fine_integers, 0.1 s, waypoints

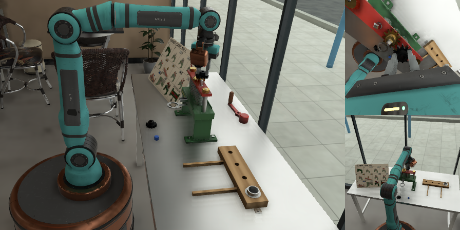R 611 -27 306, 0 0 -100, 86 -51 0, 28. Base. Camera 255 -1240 810, 16 85 -50, 99 -16 5
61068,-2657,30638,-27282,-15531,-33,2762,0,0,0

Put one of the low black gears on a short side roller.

61055,-2659,30224,-27288,-15534,-37,1620,-56,-43,1
